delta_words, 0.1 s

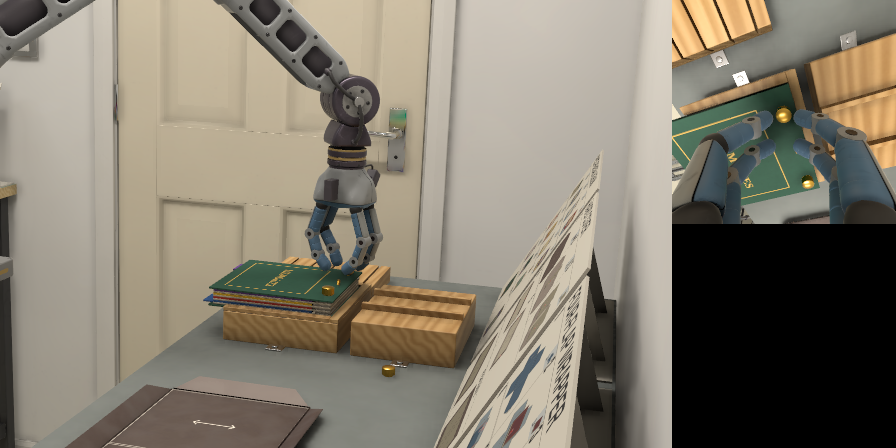R 25 385 1542, 0 100 0, 85 0 -52, 22, tips 18 -19 147, 18 19 147, -18 18 146, -18 -18 146. Camera 1304, 1 21 98, 100 -4 0

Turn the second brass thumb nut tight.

R right 9 down 1 near 2 ccw 30 open 1t500500500i500500500m500501500r500500500
